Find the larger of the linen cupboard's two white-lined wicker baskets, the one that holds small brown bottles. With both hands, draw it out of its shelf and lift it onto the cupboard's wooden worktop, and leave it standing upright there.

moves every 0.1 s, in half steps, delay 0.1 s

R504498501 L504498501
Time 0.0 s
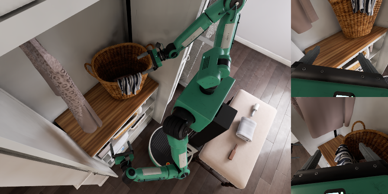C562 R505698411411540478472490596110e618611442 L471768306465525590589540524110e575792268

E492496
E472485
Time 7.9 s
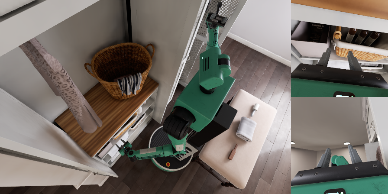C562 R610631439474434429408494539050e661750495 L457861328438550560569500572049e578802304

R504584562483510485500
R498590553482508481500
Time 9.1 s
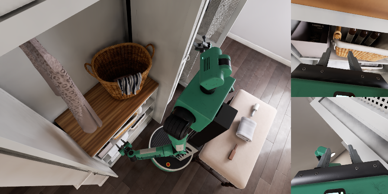C562 R606698462435433463424552539050e692783422 L457861328438550560569500572049e578802304

R494536491494498491500
R497514496
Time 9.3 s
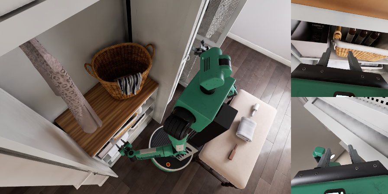C562 R606705460432435466427558535050e695782415 L457861328438550560569500572049e578802304

R500502500
R500500500500500500500
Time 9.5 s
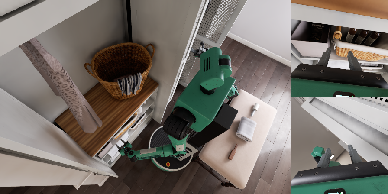C562 R605707460431436466428560534050e695781413 L457861328438550560569500572049e578802304

hold
hold
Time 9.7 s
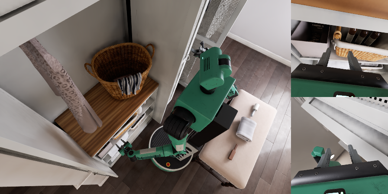C562 R605707460431436467428560534050e695781413 L457861328438550560569500572049e578802304

hold
R501496496 L500498498
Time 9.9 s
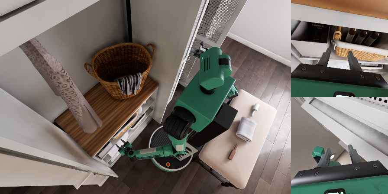C562 R605707460431436467428560534050e695781413 L457861328438550560569500572049e578802304

L499498496
hold
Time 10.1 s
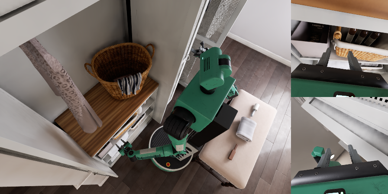C562 R605707460431436466428560534050e695781413 L457861328438550560569500572049e578802304

hold
R498510492495496497500
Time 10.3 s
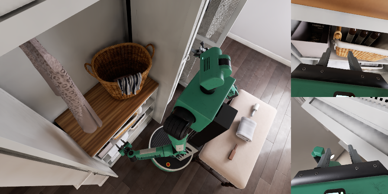C562 R605707460431436467428560534050e695781413 L457861328438550560569500572049e578802304

R497524486491492496500
R495542476484488491500
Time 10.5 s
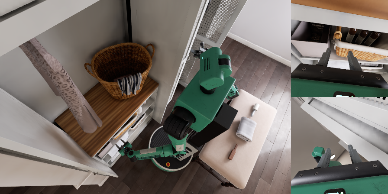C562 R605709459431436467428562531050e696781412 L457861328438550560569500572049e578802304

R492558469479482488500
R486564460477480486500
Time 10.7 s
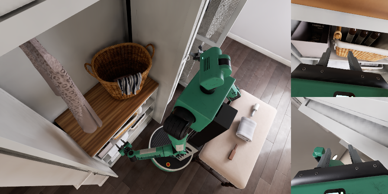C562 R604714457430436468429567523050e698779408 L457861328438550560569500572049e578802304

R480564457475480484500e530466464
R473566454472482483500e530464468
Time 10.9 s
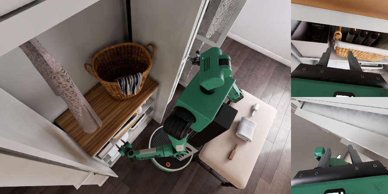C562 R602722452429437468431572511050e700776403 L457861328438550560569500572049e578802304

R467566453472486481500
R459566455472490481500
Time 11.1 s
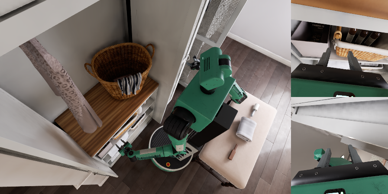C562 R599729447427438471436576498050e703773399 L457861328438550560569500572049e578802304

R453568456472496479500
R446568463473502477500
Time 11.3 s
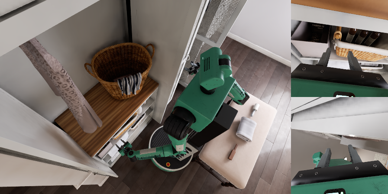C562 R594737442424440475441580487050e705770395 L457860328438550560569500572049e578802304

R443568468475508474500
R437570469478510472500
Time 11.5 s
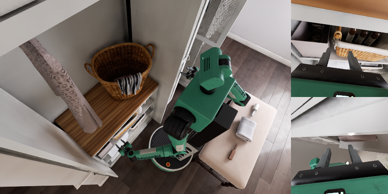C562 R588744438419445483448583479050e705769391 L457861328438550560569500572049e578802304

R433572468482510469500
R428576465485510464500
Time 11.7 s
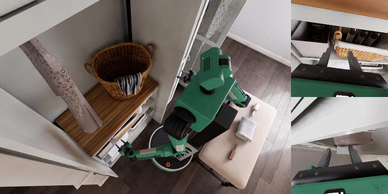C562 R581752435413452490456586474050e705768388 L457861327438550560569500572049e578802304

R427576459491508463500
R430574452499504462500
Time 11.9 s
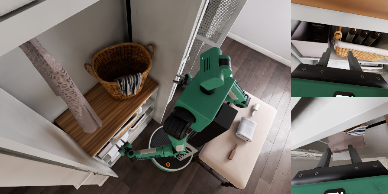C562 R573760430407464496467589470050e704768388 L457861327438550560569500572049e578802304

R435572445505500462500
R439568438512498465500
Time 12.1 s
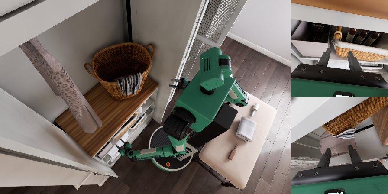C562 R565768424403477496479593470050e704770391 L457861327438550560569500572049e578802304

R443564434518496468500
R448558432526492475500
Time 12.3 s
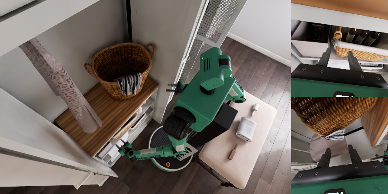C562 R558776417401490494492596474050e704772400 L457861327438550560569500572049e578802304

R458552439531488480500
R462552448532484484500
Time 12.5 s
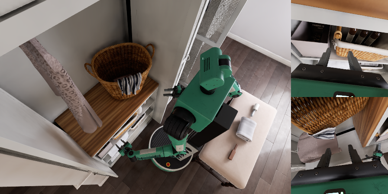C562 R553782409400499490500599484050e701776414 L457861327438550560569500572049e578802304

R466556462532480486500
R469560475532480486500
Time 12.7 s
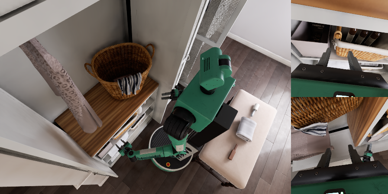C562 R549788403401506484507600495050e693779436 L457861328438550560569500572049e578802304

R471564487532482486500
R474564501532486486500
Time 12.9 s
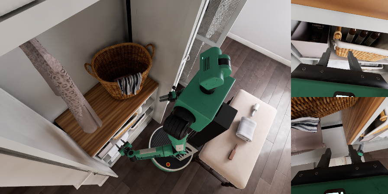C562 R545795401403513478512599508050e683780452 L457861328438550560569500572049e578802304

R476564511533488483500
R477564517533492481500
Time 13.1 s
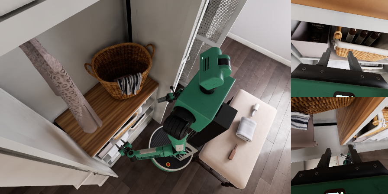C562 R542802401405521476517596521050e674780462 L457861328438550560569500572049e578802304

R476560521533496481500
R477554517533500481500
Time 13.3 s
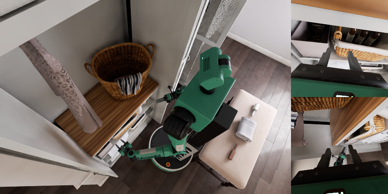C562 R540809403408531477523592533050e666778470 L457861328438550560569500572049e578802304

R478550512533504481500
R481548506531506482500
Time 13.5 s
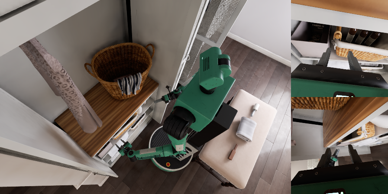C562 R537816405410540482529585545050e658778474 L457861328438550560569500572049e578802304

R482546499531508482500
R480548494531510482500
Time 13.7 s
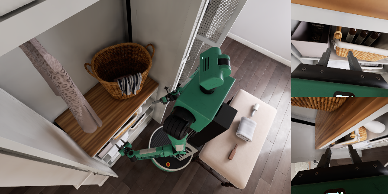C562 R535821406413548489536576554050e652780474 L457861328438550560569500572049e578802304

R477548486532510484500
R474550479532510484500
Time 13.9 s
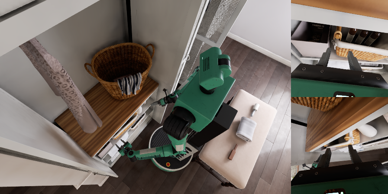C562 R532827405416555499543567561050e646784471 L457861328438550560569500572049e578802304

R473552477532512486500
R470554473532512488500
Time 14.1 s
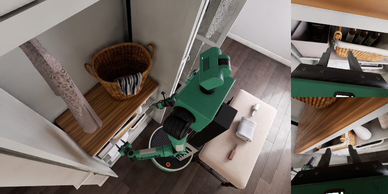C562 R529833402420559509549556567050e639789465 L457861328438550560569500572049e578802304

R469554467532512488500
R469552463535512489500
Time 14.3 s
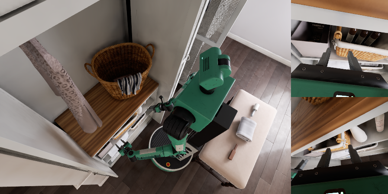C562 R525839399423561520554545571050e633794457 L457861328438550560569500572049e578802304

R466554460535510489500
R463552458533510492500e429522414
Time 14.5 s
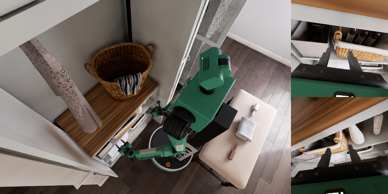C562 R521845395427560532559533574050e626798448 L457861328438550560569500572049e578802304

R463550456533510492500
R463548456533508492500
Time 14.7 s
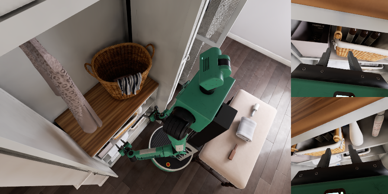C562 R517851390430558542563521575050e618801438 L457861327438550560569500572049e578802304

R468544459531508492500
R478532472524506495500
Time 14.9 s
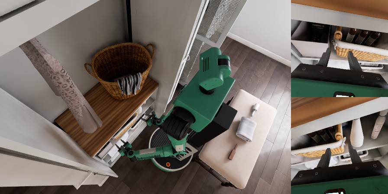C562 R512857385433554552565509575050e611802427 L457861327438550560569500572049e578802304

R489518484516502497500
R495508495
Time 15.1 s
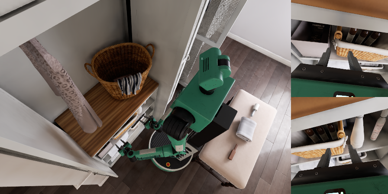C562 R510860382435550557567502574050e605802418 L456861327438550560569500572049e578802304

R500502500
hold
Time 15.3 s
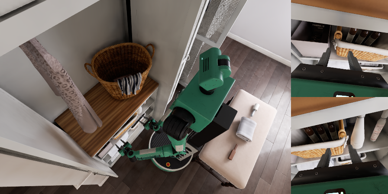C562 R509860382435549558567500574050e603801416 L457861327438550560569500572049e578802304

hold
hold
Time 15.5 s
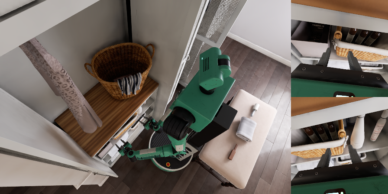C562 R510861382435550558567500574050e603801416 L457861328438550560569500572049e578802304

hold
R504498501
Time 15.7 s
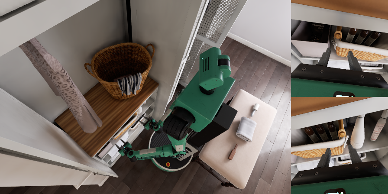C562 R509861382435550558567500574050e603801416 L457861327438550560569500572049e578802304

R505498503500502500500
hold
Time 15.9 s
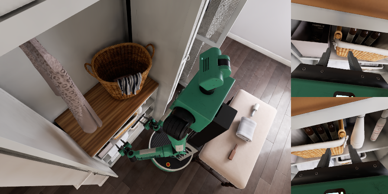C562 R510861382436550558567500574050e603801416 L457861327438550560569500572049e578802304

R502498502500500500500
hold
hold
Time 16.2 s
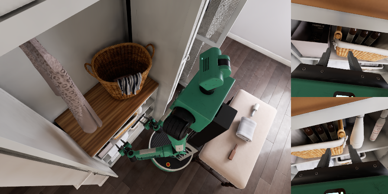C562 R510861383436550558567500574050e604801416 L457861327438550560569500572049e578802304

R497502507 L495502507
R491508518 L484506513
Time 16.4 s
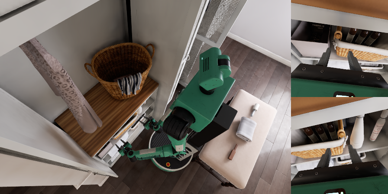C562 R510861383436550558567500574050e604801416 L456861328438550560569500572049e578802304

R482516532 L468514524
R471520542 L455520533
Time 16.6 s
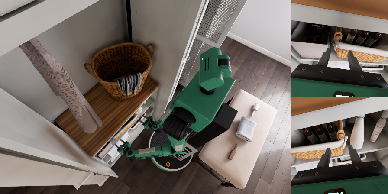C562 R508862385436550558568500574050e603801417 L454862329438550560569500572049e576802305

R464520548 L450520538
R463520550 L451518540
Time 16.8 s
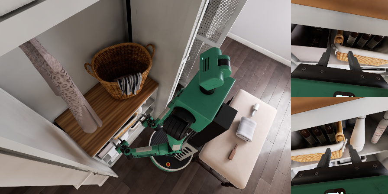C562 R504865390436550558567500574050e601801418 L448865334438550560569500572049e571804306

R464518546 L453516542
R463512542500500500500 L459514540500502500500
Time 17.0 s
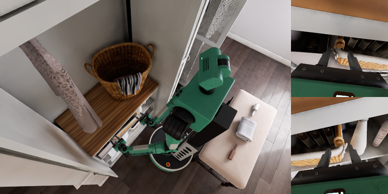C562 R500867396436550558567500574050e598800419 L442867338438550560569500572049e564805309

R471508530 L470508532
R481502518 L481504520
